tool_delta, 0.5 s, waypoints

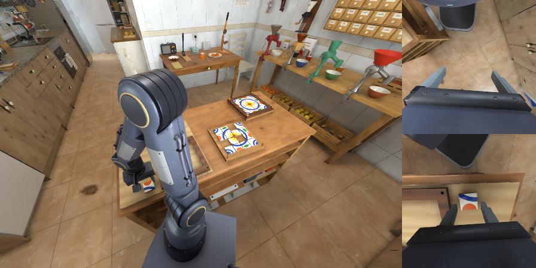R -254 612 259, 0 100 0, -89 0 -46, 56. L -462 343 -175, 0 100 0, -20 0 -98, 110. Base. Head -79 47. Camera 666, 0 73 68, 100 0 0

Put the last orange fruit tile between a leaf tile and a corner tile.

R501498524500501500500 L500500500500500500500 B500500500
